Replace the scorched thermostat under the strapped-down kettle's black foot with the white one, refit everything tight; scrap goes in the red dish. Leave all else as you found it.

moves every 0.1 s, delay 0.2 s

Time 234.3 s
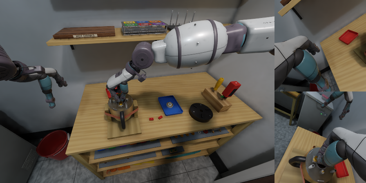C542 R478596345502600500400502507000t519551652i526566655m509556579e612515329 L406584342500600500518500402119t522514652i530370654m506370654e334538229 E490542

R500500499500530500500e506524502 Le500500500
R501501500501534500500i501497499m500500502e505541506
R501501500501537500500m500500501e496549510
R500502500501541500500e485545514
R500502499500545499500t502502499i500498499m500500501
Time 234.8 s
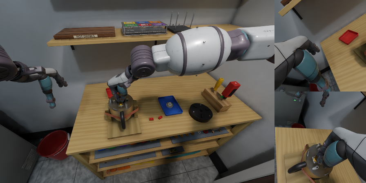C542 R478596346502600499418502558000t519550652i526565655m509555584e613521329 L406584342500600500519500402119t522514652i530370654m506370654e334538229 E490542

R499499499501548499500i500498500
R499500498501550499500e449499521
R500505498501541498500
R500511499501522498500
R501516500500504498500i500498499
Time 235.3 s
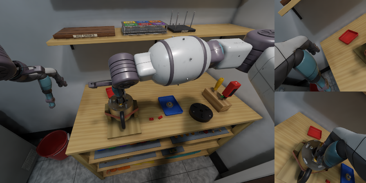C542 R478596345498600498487502599000t519550652i526566655m509555585e599532337 L406584342500600500518500402119t522514652i530370654m506370654e334538229 E490542

R501514500500493499500
R501514499499480499500t502507499i501494498e518504493
R501514499499463498500t502508498i501493497m500500497e535502486
R500515499499452499500t502508498i501492497m500500496e544503481
R501515499498451499500e541505482
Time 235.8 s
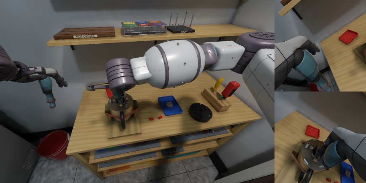C542 R478599346500600499480500598000t519549652i526564655m509555585e596534339 L406584342500600500518500402119t522514652i530370654m506370654e334539230 E490542

R501514500498453500500t503509498i501492497m500500497e533504484
R501514500498457500500m500501497e523503488
R501514500499461500500i501491497e514503492
R501514500499463500500e507504496
R501514501498464500500e502506499
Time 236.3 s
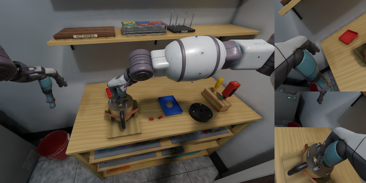C542 R477598346502600500415501553000t520549653i526564655m509556579e613531331 L406584342500600500518500402119t522514652i530370654m506370654e334538230 E490542

R501514501498465500500
R501512501499469500500
R501505501499482499500
R501498502499495499500
R501495502499504500500t502509498e500493499
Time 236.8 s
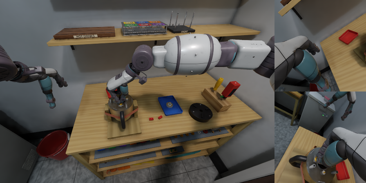C542 R477598346501600501400501497000t520549653i526564655m509556579e614533331 L406584342500600500518500402119t522514652i530370654m506370654e334538230 E490542

R501493501500508500500
Ri500491497
Ri500493498
hold
Rt503507498i501494498m500500501
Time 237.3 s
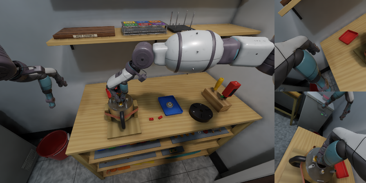C542 R478596345502600500400502504000t519551653i525565655m509556579e614531330 L406584342500600500518500402119t522514652i530370654m506370654e334538229 E490542

Rt503503500i500498500m500499505
Rt503502500i500499500m500498508
Rm500499509
Rt503504499i501497499
Rt503503499i501497499
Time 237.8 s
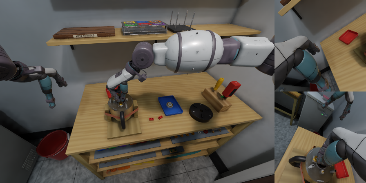C542 R478596345502600500400502503000t519550654i525566655m509554585e614531330 L406584342500600500518500402119t522514652i530370654m506370654e334538229 E490542

Rt502503499m500500502
Rt502503499m500500501
R500500500500504500500t502502499
R500499499500513500500t502496499i499503500m500500501
R500498499501523501500t502489500i499511500m500500502e506496496
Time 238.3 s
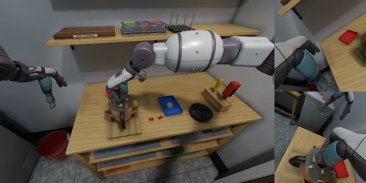C542 R478596345502600500400502504000t519551653i525566655m509554590e614531330 L406584342500600500518500402119t522514652i530370654m506370654e334538229 E490542

R500498498501530501500t502486500i498516501m500500503e505512498
R501499499501534500500i499512500e501517501
R501502499501537500500
R499499500503540500500t500498500i500500499
R499501498503541500500t500500501
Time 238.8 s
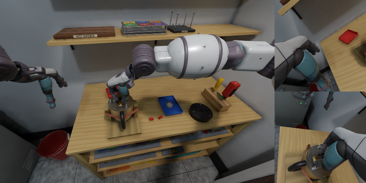C542 R478596345501600500413501549010t521537653i524580656m509554593e615534329 L406584342500600500518500402119t522514652i530370654m506370654e334538229 E490542

R499500498502542500500i499499500e467499517
R500501499502543500500t500501500
R500501499502543499500e452497520
R499501499502544499500
R499500499502545498500e443480518
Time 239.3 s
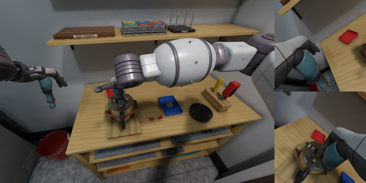C542 R478595345500600502470498595010t521537653i523579655m509554593e603534336 L406584342500600500518500402119t522514652i530370654m506370654e334538229 E490542

R499501498502544498500e439456513
R499499499502543498500e440440506
R500500498501538498500e446445500
R500500499501529498500e458456497
R501502500500518498500e474473497
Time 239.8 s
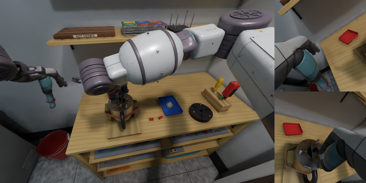C542 R478596344501600504545496589010t521537653i523579655m509554593e576521342 L406584342500600500518500402119t522514652i530370654m506370654e334538229 E490542

R501500501500508499500
hold
hold
hold
hold
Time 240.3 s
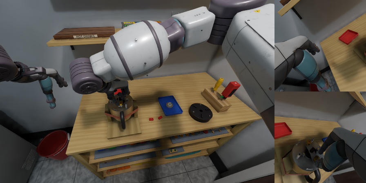C542 R478597344503600504563495577010t521537653i523579655m509554593e564509341 L406585342500600500518500402119t522514652i530370654m506370654e334538229 E490542

hold
hold
R500500500
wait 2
R500505500e496496499
R500510501e493491498
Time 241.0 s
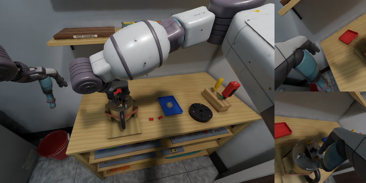C542 R478596344503600504563495577010t521537653i523579655m509554593e564509341 L406585342500600500518500402119t522514652i530370654m506370654e334538229 E490542

R500512501e493491498
R500509500501500500500e494491498
R500507500
R500505500
hold
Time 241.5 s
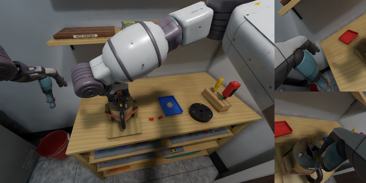C542 R478601344503600504563494577010t521537653i523579655m509554593e562505340 L406584342500600500518500402119t522514652i530370654m506370654e334538229 E490542

hold
hold
Rt500501500i500497500
Rt500504500i501494500
Ri501494500
Rt500505500i500498499
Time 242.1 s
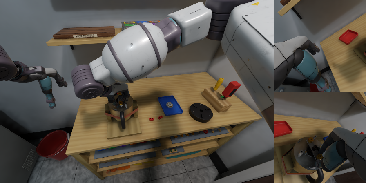C542 R478601345503600504563494577010t521537653i523579655m509554593e561505340 L406584342500600500518500402119t522514652i530370654m506370654e334538229 E490542

Rt500501500i500495499
Rt500506498i501490497m500500498
Rt501511497i502485496m500499496
Rt501514496i503483495
Rm500500496
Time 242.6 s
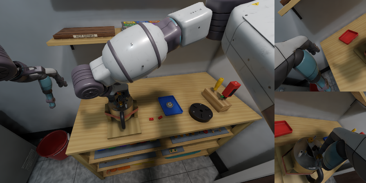C542 R478601345503600504563494577006t521539653i523576656m509554593e561505340 L406584342500600500518500402119t522514652i530370654m506370654e334538229 E490542

Rm500500496
Rm500500496
Rm500500496
hold
Rm500500496
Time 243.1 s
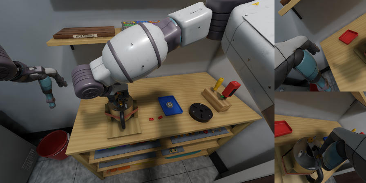C542 R478601345503600505563494577004t521540653i524575655m509554586e561505340 L406584342500600500518500402119t522514652i530370654m506370654e334538229 E490542

R499499500
R499497500m500500496
R500495500
R500493500
R499492500m500502499
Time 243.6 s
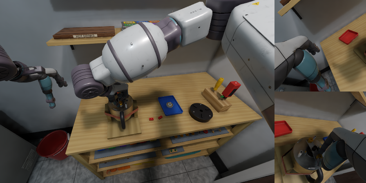C542 R478601344504600504563494577004t521541653i524575655m509554581e561505340 L406584342500600500518500402119t522514652i530370654m506370654e334538229 E490542

R499493500500499500500
R498494502500494500500
R495495504500487500500
R491497507500478500500e514492497
R488499509500471500500e517492496
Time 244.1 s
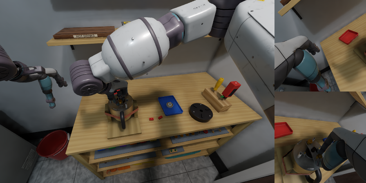C542 R478597345503600505561494579005t521540653i524575655m509556579e563503340 L406584342500600500518500402119t522514652i530370654m506370654e334538229 E490542

R487500510500467501500e523494495
R486500511500466501500e528498496
R487500510500466501500e528503496
R489500510500470501500e528502496
R493508506500478501500
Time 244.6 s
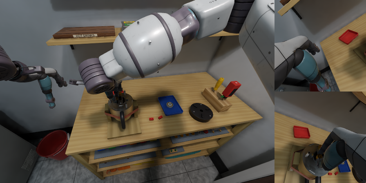C542 R471597349502600505515495599005t521540653i524575655m509556579e571500338 L406584342500600500518500402119t522514652i530370654m506370654e334538229 E490542

R495510504500487501500
R497508501
hold
R500500500500500501500t502514496
hold
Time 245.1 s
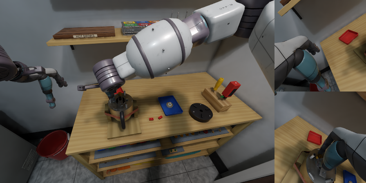C542 R467600352500600505482495598005t521540653i524575655m509556579e579503337 L406584342500600500518500402119t522514652i530370654m506370654e334538229 E490542

R501500500500500501500
hold
R500502501
R500503501
R500504500
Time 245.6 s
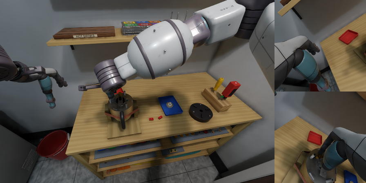C542 R468600352499600505482495598005t522540653i524575655m509556579e580504338 L406584342500600500518500402119t522514652i530370654m506370654e334538229 E490542

R500504500
R500504500
R500504500
R500504500
hold
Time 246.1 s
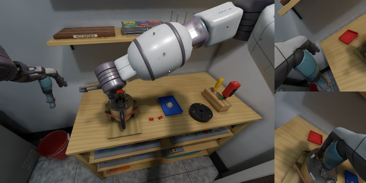C542 R468602352499600505482494598005t522540653i524575655m509556579e579505338 L406584342500600500518500402119t522514652i530370654m506370654e334538229 E490542

hold
Rt502513496i502486495
Rt501506498i501493498
Rt499500500i500500501
Rt499500500i500501500
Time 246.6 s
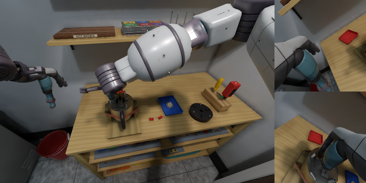C542 R468603352499600505482494598005t522540653i524575655m509556579e579506338 L406584342500600500518500402119t522514652i530370654m506370654e334538229 E490542

Rt500499500
Ri500501499
Rt500499500i500501500
Rt500497500i500503500
hold
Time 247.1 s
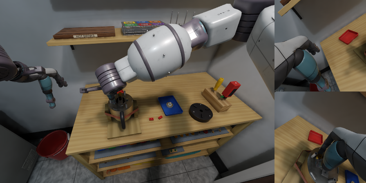C542 R468603352499600505482495598008t522538653i524577655m509556579e579506338 L406584342500600500518500402119t522514652i530370654m506370654e334538229 E490542

Rt500498500i499503500m500499502
Rt500501500i499501500m500499507
Rm500498509
Rm500501506
Rm500501505
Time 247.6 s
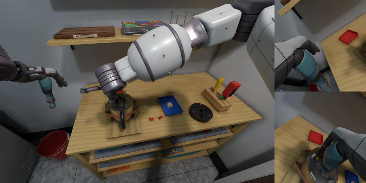C542 R468603352499600505482495598012t522536653i523580655m509555581e579506338 L406584342500600500518500402119t522514652i530370654m506370654e334538229 E490542

Rm500500503
Rm499500503
R500493500m499500502
R500483500m500500502e503486495
R503479503500491500500m500500502
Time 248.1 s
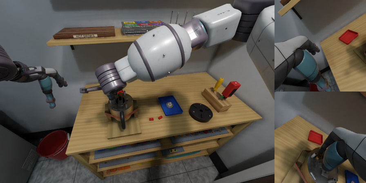C542 R468603352499600505482495598010t522537653i523580655m509555590e579506338 L406584342500600500518500402119t522514652i530370654m506370654e334538229 E490542

R506484507500479500500
R510490513500468501500m500500501e547501486
R513498516500462501500e548502484
R512500517500462501500
R510503514499466501500e526496487
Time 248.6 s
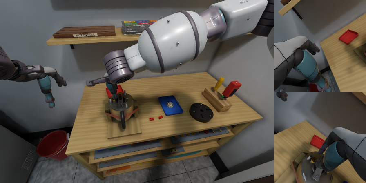C542 R470595355498600505457495590010t522537653i523580655m508555592e591502334 L406584342500600500518500402119t522514652i530370654m506370654e334538229 E490542

R507499513499469501500e515486488
R506500511500474501500e510491492
R505503509500479501500e508502497
R504502506500487501500e506504499
R502501504
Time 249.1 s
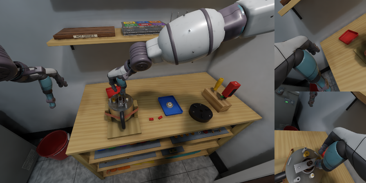C542 R474596362496600503414495551010t522537653i523580655m509555592e603499328 L406584342500600500518500402119t522514652i530370654m506370654e334538229 E490542

hold
hold
R499505499
R499509498
R499512498
